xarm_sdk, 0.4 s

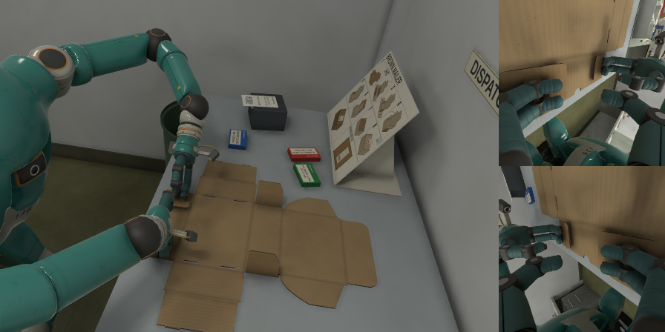R 462 -32 845, 0 81 -59, 0 -59 -81, 45, tips 0 -32 130, 12 30 131, -12 30 130. L 459 62 846, 0 -80 -60, 1 -60 80, 45, tips 0 32 130, 12 -30 131, -12 -30 130. Base. Camera 636 -742 1537, -1 81 -58, 99 10 12
right.set_servo_cartesian([462.3, -32.0, 845.5, -126.0, -0.2, -0.1])
right.set_gripper_position(303)
right.move_thumb(0.0, -32.0, 129.8)
right.move_index(11.5, 30.1, 131.3)
right.move_middle(-11.5, 29.9, 130.4)
left.set_servo_cartesian([459.4, 61.7, 845.8, 126.8, 0.4, 0.2])
left.set_gripper_position(304)
left.move_thumb(0.0, 31.9, 129.8)
left.move_index(11.5, -30.4, 131.0)
left.move_middle(-11.5, -30.3, 130.4)
base.move(0.0, 0.0, 0.0)

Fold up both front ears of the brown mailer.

right.set_servo_cartesian([460.1, -57.9, 863.9, -146.7, 0.2, 0.2])
right.set_gripper_position(312)
right.move_thumb(0.0, -32.0, 129.3)
right.move_index(11.5, 32.9, 130.3)
right.move_middle(-11.5, 30.5, 130.6)
left.set_servo_cartesian([459.9, 95.8, 868.7, 150.2, 0.4, 0.3])
left.set_gripper_position(309)
left.move_thumb(0.0, 31.7, 129.4)
left.move_index(11.5, -32.2, 131.2)
left.move_middle(-11.5, -30.6, 130.5)
